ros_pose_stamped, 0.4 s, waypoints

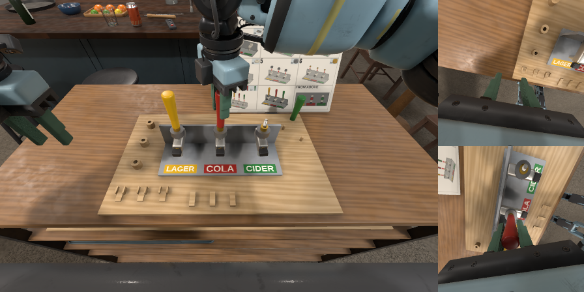R 496 -4 185, 0 0 -100, -89 -45 0, 25. L 404 316 191, 0 0 -100, 0 -100 0, 40. Base. Head 0 51. Camera 185 0 438, 63 0 -78, 0 -100 0
right_pose: {position: {x: 0.4964, y: -0.0044, z: 0.1855}, orientation: {x: 0.852, y: -0.524, z: -0.001, w: 0.000}}
right_gripper: {position: 0.0252}
left_pose: {position: {x: 0.4044, y: 0.3163, z: 0.1915}, orientation: {x: 1.000, y: -0.001, z: 0.002, w: 0.001}}
left_gripper: {position: 0.0397}
base: {forward: 0.0000, left: 0.0000, turn_left: 0.000}
head: {pan: -0.001, tilt: 0.891}

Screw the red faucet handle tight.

right_pose: {position: {x: 0.4962, y: -0.0044, z: 0.1853}, orientation: {x: 0.522, y: -0.853, z: -0.001, w: 0.001}}
right_gripper: {position: 0.0173}
left_pose: {position: {x: 0.4044, y: 0.3163, z: 0.1914}, orientation: {x: 1.000, y: 0.000, z: 0.002, w: 0.002}}
